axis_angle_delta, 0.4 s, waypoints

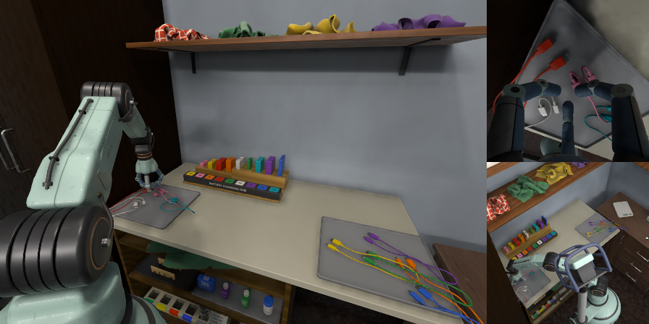R 507 364 40, -1 -1 -100, 13 -99 0, 24, tips 0 -20 133, 17 10 133, -17 10 133. Base. Camera -144 -360 551, 85 35 -40, 38 -93 0

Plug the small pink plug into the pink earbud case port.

position: 0.5 0.0 -2.4; rotation: 0.03 -0.09 -1.00 0.5; gripper: 2.4; thumb: 0.0 0.0 0.0; index: 0.0 0.0 0.0; middle: 0.0 0.0 0.0
base: 0.0 0.0 0.0
